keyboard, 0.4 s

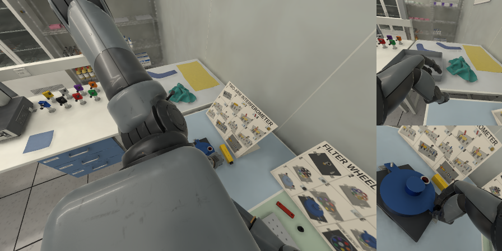R 132 700 262, -1 100 0, 80 1 60, 16, tips 18 29 124, 25 62 125, 6 60 125, -14 43 56. L -111 535 583, 46 76 45, 69 1 -72, 37, tips 17 -9 124, 27 -83 125, 6 -44 75, -13 -40 66. Base. Head 66 53. Camera 759, 0 79 61, 100 0 0

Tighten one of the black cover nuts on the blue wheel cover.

R> q8 z10 thumb 0 -6 0 index 0 6 0 middle 0 7 0 ring 0 -1 4
